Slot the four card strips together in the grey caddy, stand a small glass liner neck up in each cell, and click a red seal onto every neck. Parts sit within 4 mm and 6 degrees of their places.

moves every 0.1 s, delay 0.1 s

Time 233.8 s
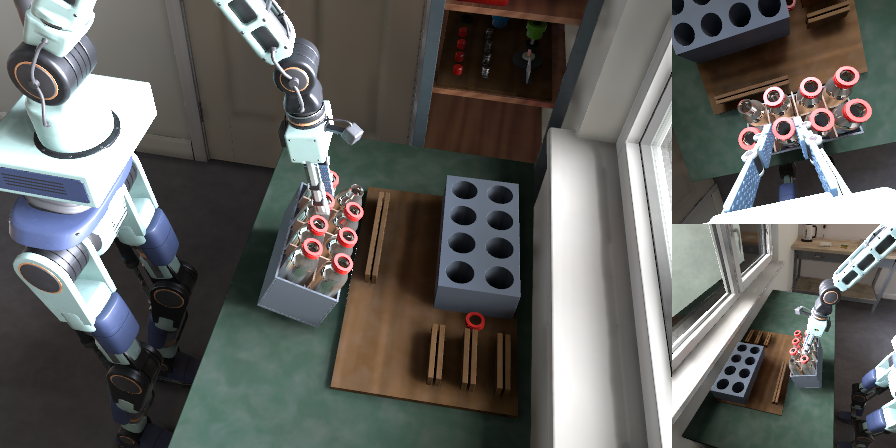C548 R494723466514599499482501402036e429584473

R480504504499500498500
R482505503499500498500
R485505503499500498500
R487505503500500498500
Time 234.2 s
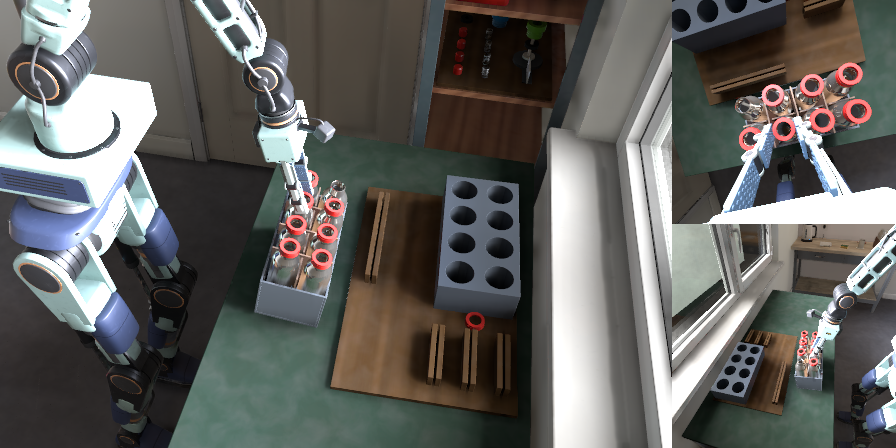C548 R485725468518598497482500402036e426582474

R489505502500500498500
R492504502
R495503501
R497503501
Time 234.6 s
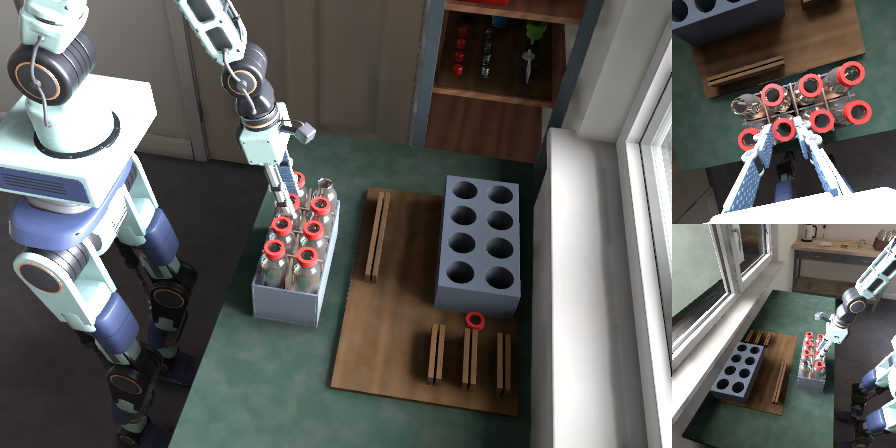C548 R479727469520598497482501402035e424581475

R498502501
R498502501
R497502501
R496502501
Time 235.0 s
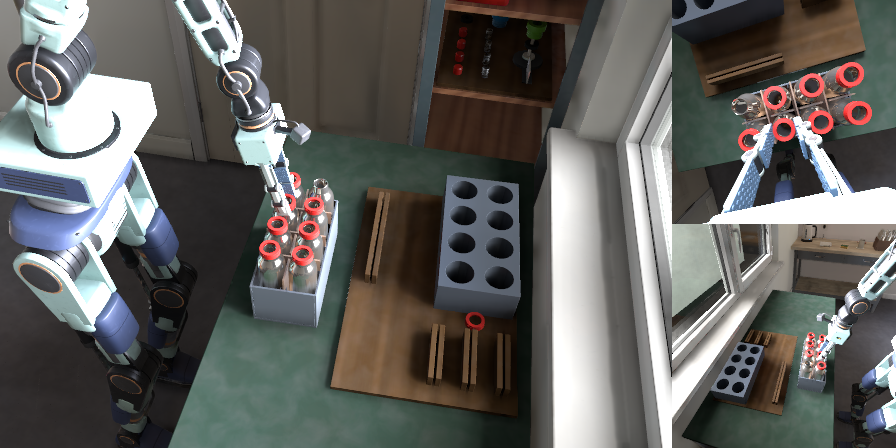C548 R478728469521598497482500402035e424580476

R497503500
R498503500
hold
hold
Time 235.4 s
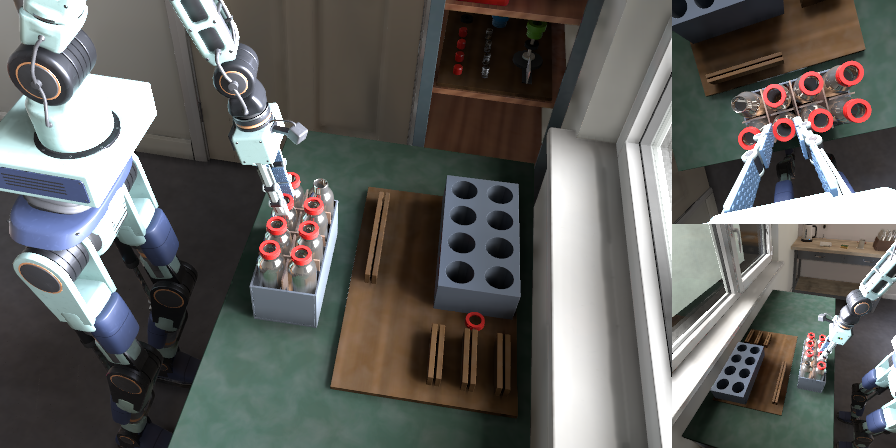C548 R477728469521598497482501402035e423580476

hold
R500500500500500500500
hold
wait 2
R501500500500500500510
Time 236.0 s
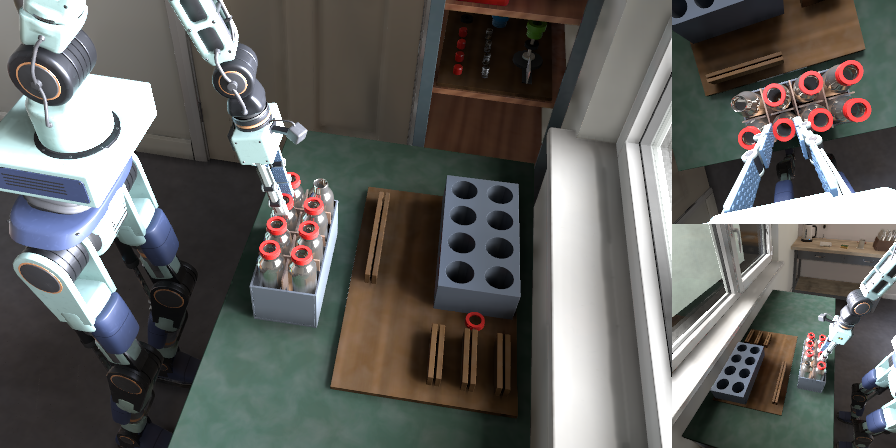C548 R477728469521598497482501402035e423580476

hold
R500500500
hold
R500498500
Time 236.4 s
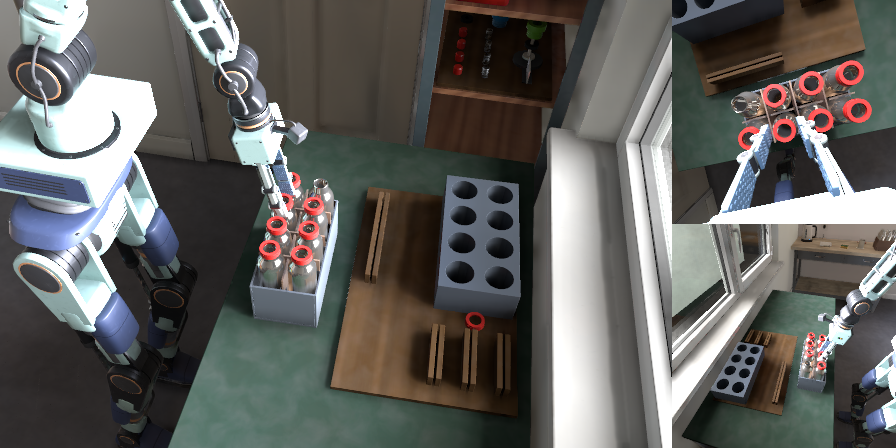C548 R477728469521598497482501402046e423580476

R500491500500500501500
R501483500500499501500
R508478497499496501500
R517478493498493502500
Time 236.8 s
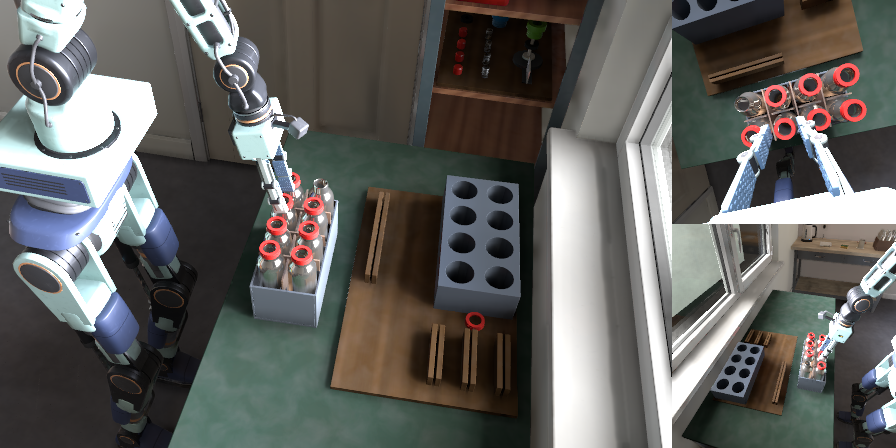C548 R477722469520598497484500401046e417578476

R527485489496488502500
R533493486495485502500
R536500485495483502500
R538503484494483502500
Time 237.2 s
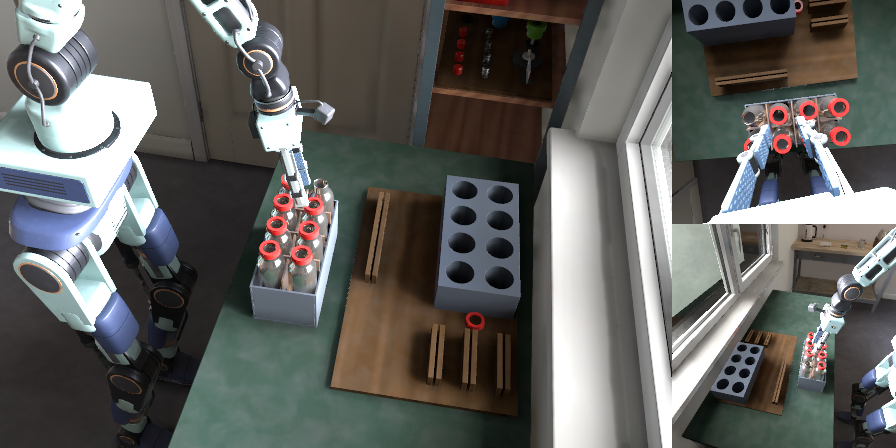C548 R488717465518598495500495400045e420579474

R537505484494483501500
R538505485494483500460
R537506485494483500460
R537506485494483499460
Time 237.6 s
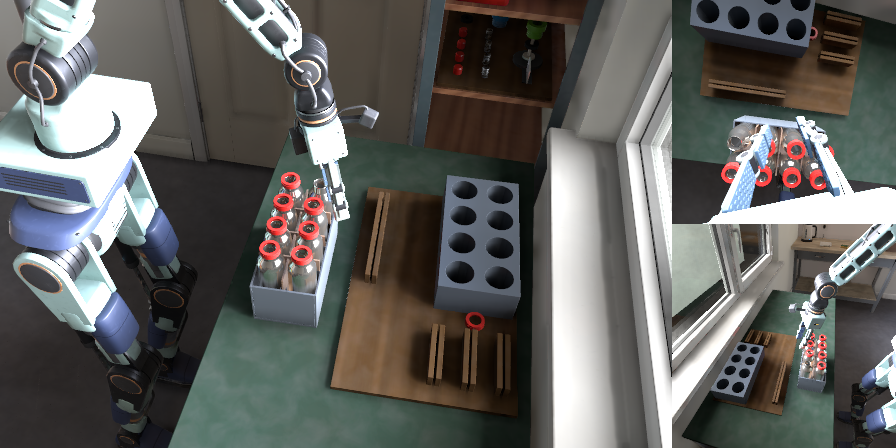C548 R504719458517598492526487404045e432586470

R537506484494483499462
R537506484494483498500
R538506485494483498500
R538507485494483498500
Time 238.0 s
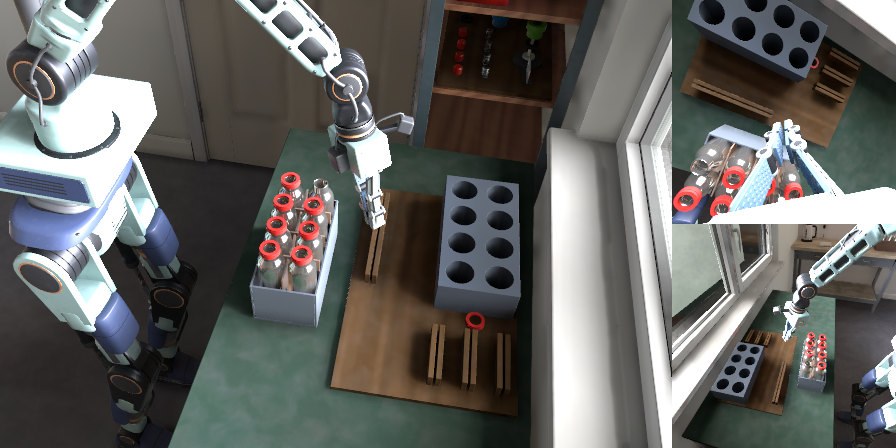C548 R523722451521597488553479418000e445596464

R537507484494483497500
R537507485494483496500
R538508485495483496500
R537510485495484496500
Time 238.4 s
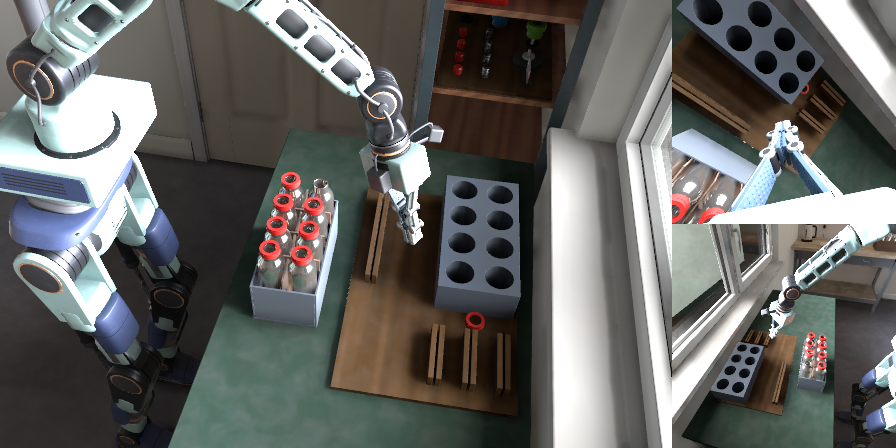C548 R538725445527595486569471434000e451603460

R537511485495483496500
R537512485495483496500
R538515485495483495500
R538519485496483494500
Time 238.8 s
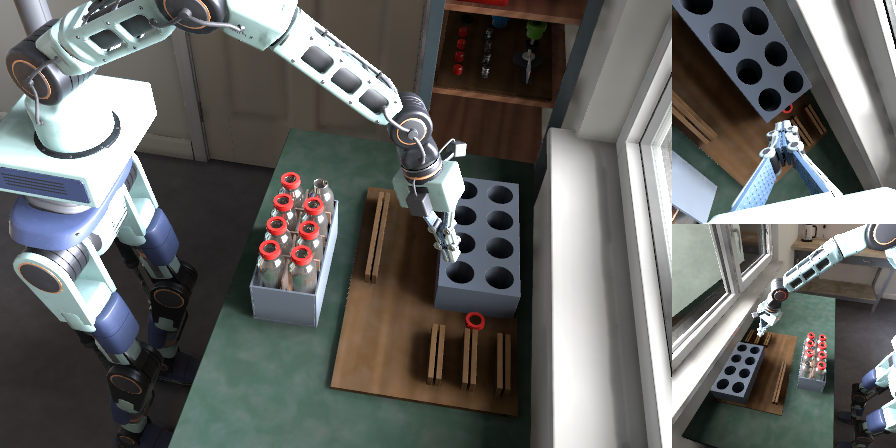C548 R556730437536593488583463459000e459618450

R538523486496483494500
R537528486497483495500
R531535488498486495500
R523540490498490495500
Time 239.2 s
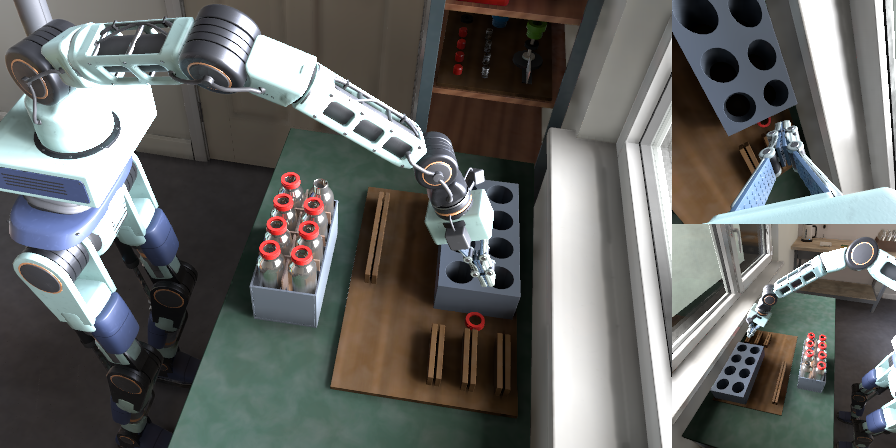C548 R573741431544589494588455483000e465640442

R513536496498494497500
R505530500
R501520501
R500512500
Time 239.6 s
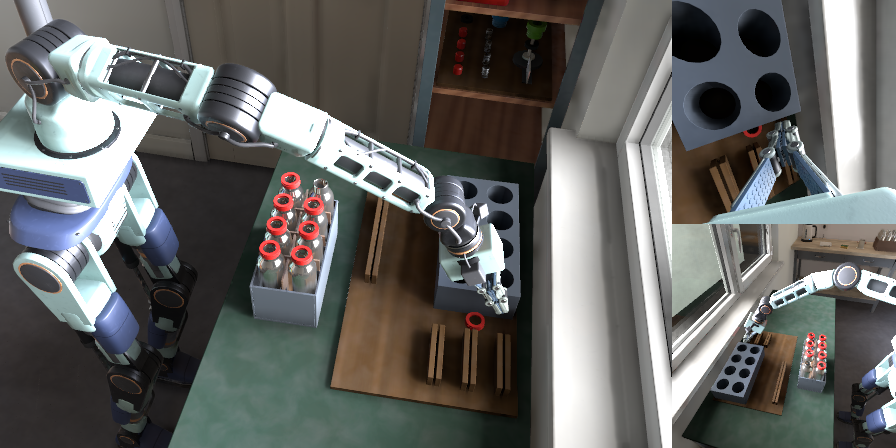C548 R577756429547588496588453490000e467654441

R500506500
R500504501
hold
hold
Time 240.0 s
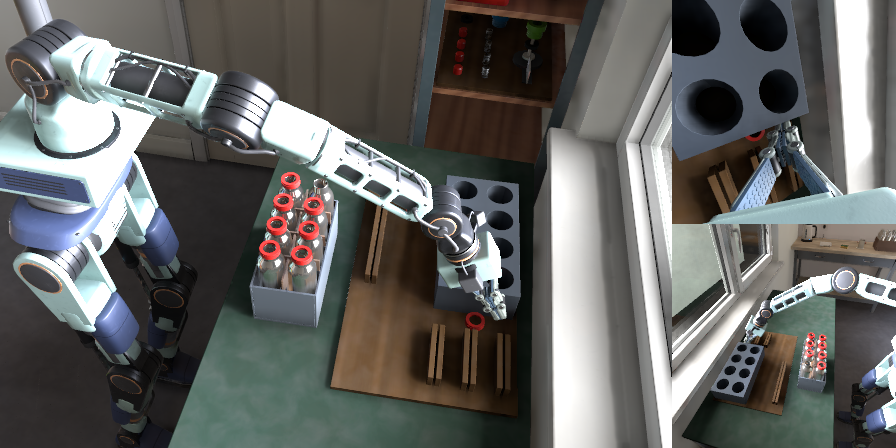C548 R577759429548588496587452490000e468655441

R500500500
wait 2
R500506500
R500513500
R500517500
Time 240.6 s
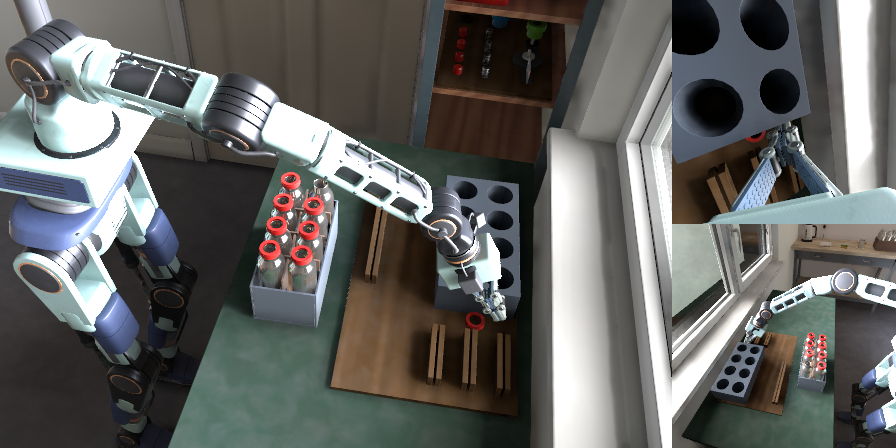C548 R577762429548588496587452490000e468657442

R500515500
R498511500
R497506500
R494503501501500501500
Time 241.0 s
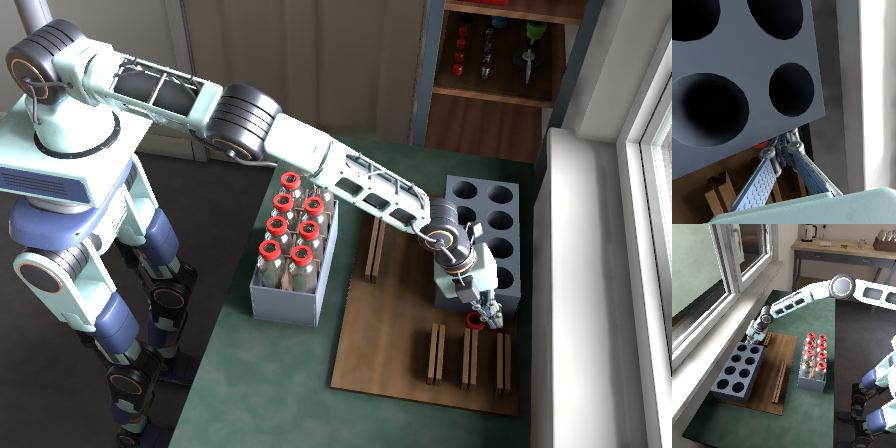C548 R577766429548588496587452490000e468661442

R491501501501500502500
R487499501501500505500
R483500502500500507500
R479501502501500509500
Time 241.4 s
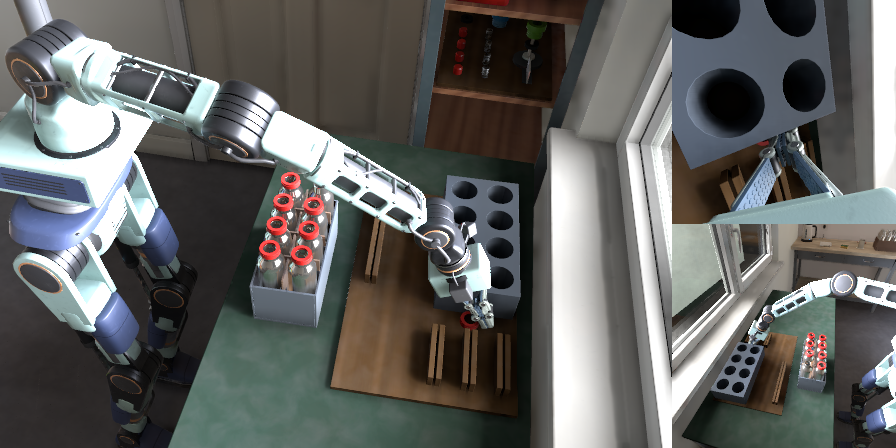C548 R572767429543590497589457490000e468658441

R476501503501500511500
R475500502501500511500
R473501503501500512500
R475501502501500512500
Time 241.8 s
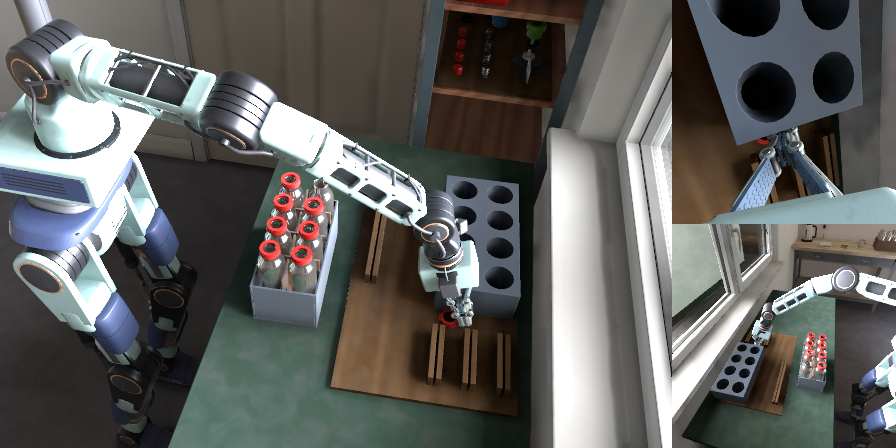C548 R560767431527596498596473489000e467653440

R479501502501500510500
R484501502501500508500
R487500501501500506500
R494496501501500504500
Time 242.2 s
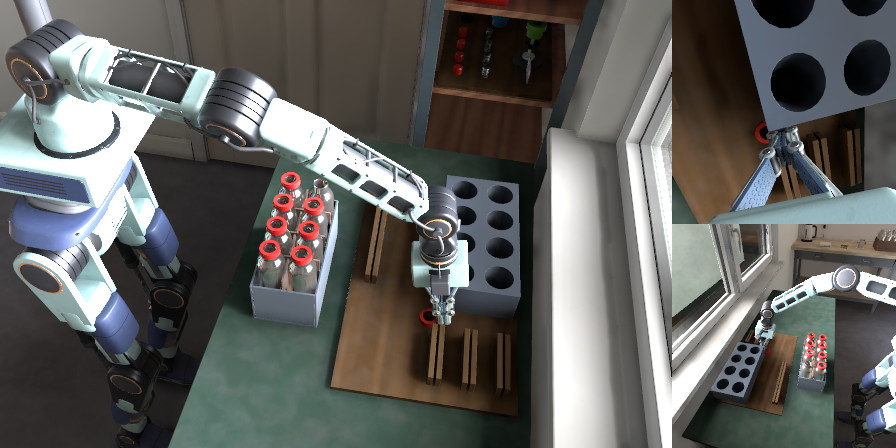C548 R553767431516599500598484489000e467653441

R498490500500500504500
R498485501500500505500
R493484502501500506540
R488488503501500506540
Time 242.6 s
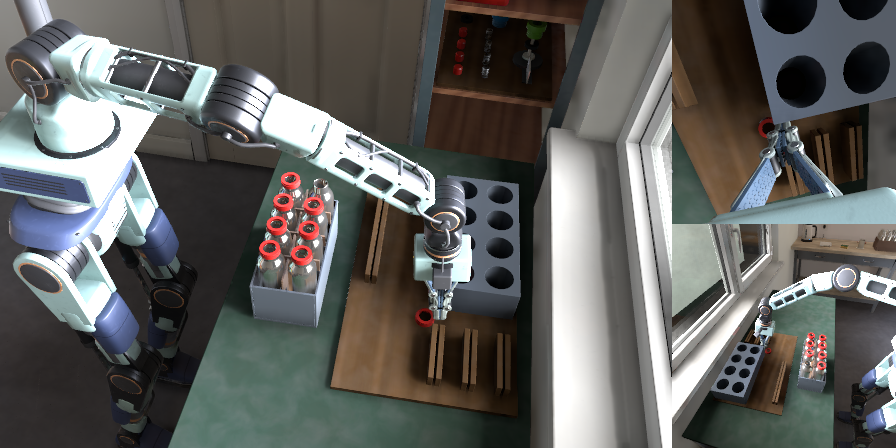C548 R551761432507600501599493489000e467652442

R484492504500500506540
R486496503500500505540
R491498502501500503533
R495500501501500502500
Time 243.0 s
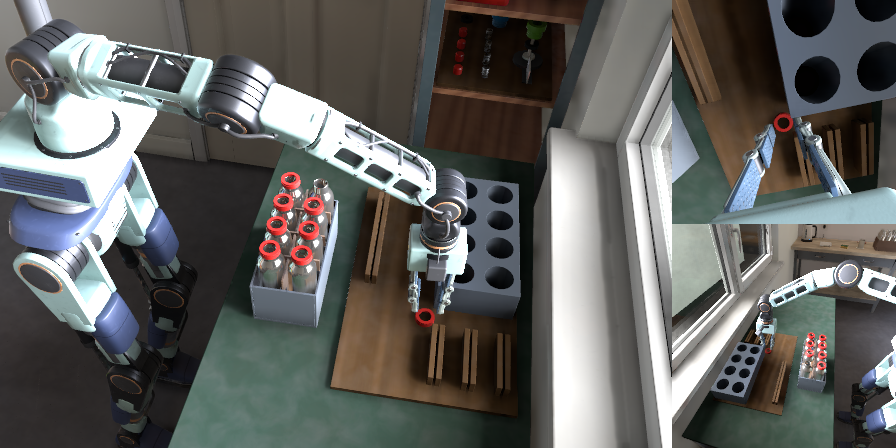C548 R545759433501600501599499489042e467649442

R498500500500500501500
hold
hold
R501500500
hold
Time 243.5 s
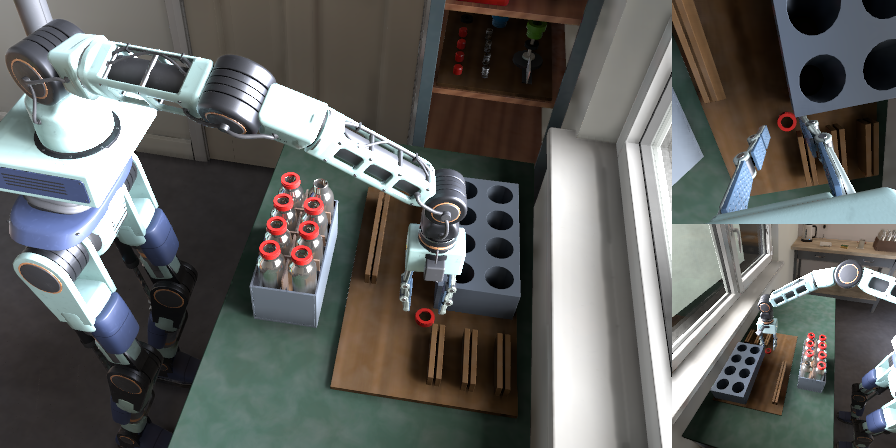C548 R544759433500600501599500489054e467649442

hold
hold
R502506499
R504512498
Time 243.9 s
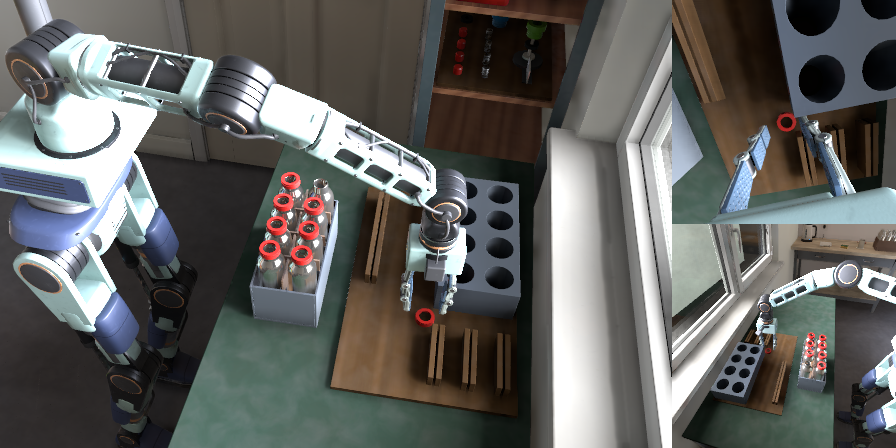C548 R545760433500600501599500489053e467650442

R503517499
R501516500
R500513500
R500508499
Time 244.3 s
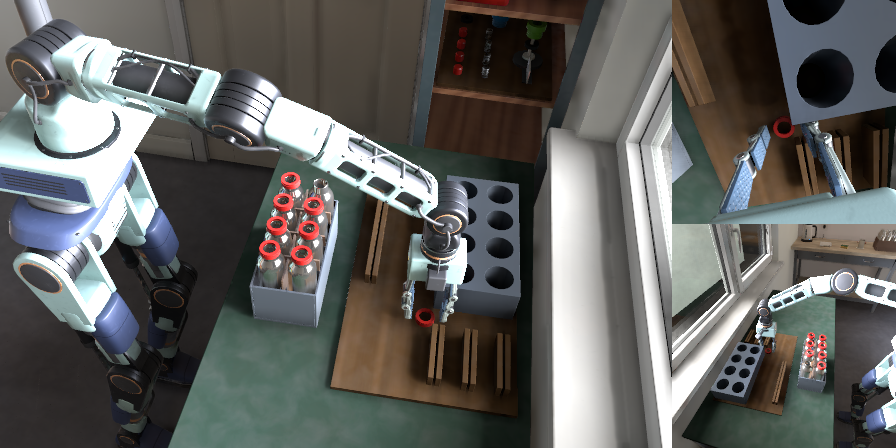C548 R546766433500600502599501489054e469656443

R500504499
hold
R500500500
R500500500500500500460
R500500500500500500460
R500500500500500500460
hold
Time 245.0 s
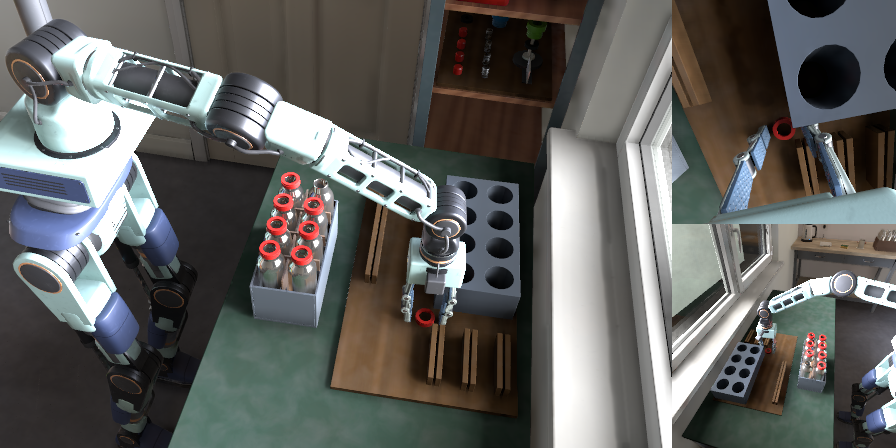C548 R546767433500600502599500489054e469657443

hold
R500500500500500500460
R500500500500500500461
hold
